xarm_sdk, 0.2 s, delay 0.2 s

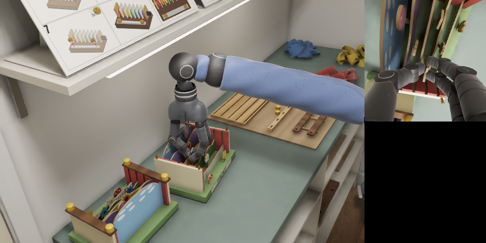R 821 -697 925, 0 6 -100, -89 45 3, 0, tips 0 -11 176, 15 12 178, -15 9 178. Base. Camera 970 212 1595, -12 -84 -52, -98 19 -7
arm.set_servo_cartesian([821.2, -697.1, 925.2, 178.5, 2.8, -117.1])
arm.set_gripper_position(0)
arm.move_thumb(0.0, -10.6, 176.3)
arm.move_index(15.2, 11.8, 177.8)
arm.move_middle(-15.2, 9.2, 177.9)
base.move(0.0, 0.0, 0.0)

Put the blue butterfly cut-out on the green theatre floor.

arm.set_servo_cartesian([820.1, -697.0, 925.6, 179.8, 2.2, -116.5])
arm.move_thumb(0.0, -2.6, 172.2)
arm.move_index(15.2, 3.8, 174.8)
arm.move_middle(-15.2, 2.2, 174.9)
